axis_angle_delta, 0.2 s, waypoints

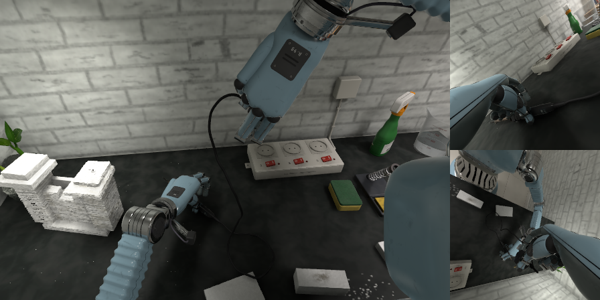R 461 142 399, 79 -7 -61, -46 60 -66, 30, tips 17 66 126, 26 112 128, 7 113 127, -10 65 58, -22 62 51. L 584 271 24, 18 -14 -97, -88 42 -22, 40, tips 16 -60 127, 26 -116 127, 7 -117 127, -9 -63 72, -20 -60 63. Camera 79 249 642, 76 -8 -65, -11 -99 0

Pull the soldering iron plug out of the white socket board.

right position: 0.7 -0.4 -0.8; rotation: -0.21 0.93 -0.29 3.4; gripper: 1.4; thumb: 0.1 1.6 -0.3; index: -0.2 -1.5 -0.3; middle: 0.0 -1.3 -0.4; ring: 0.0 0.0 0.0; little: 0.1 0.0 0.0
left position: 0.0 0.1 0.0; rotation: -0.06 -0.14 -0.99 3.3; gripper: 3.1; thumb: 0.0 -0.4 -0.1; index: 0.0 0.5 0.0; middle: 0.0 0.5 0.0; ring: 0.0 0.0 0.0; little: 0.1 0.0 0.0
